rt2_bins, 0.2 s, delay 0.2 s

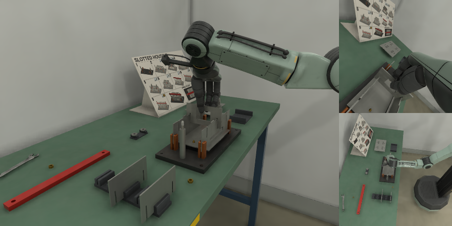R 727 -54 139, 1 -6 -100, 5 -100 6, 0, tips 20 49 148, 26 67 149, 6 63 149, -16 60 145. Base. Camera 494 685 390, 41 -85 -33, -90 -43 -2

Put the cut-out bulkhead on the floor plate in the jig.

0 128 128 118 128 127 129 254 128 128 128 128 129 129 128 128 128 128 128 128 128 128 128
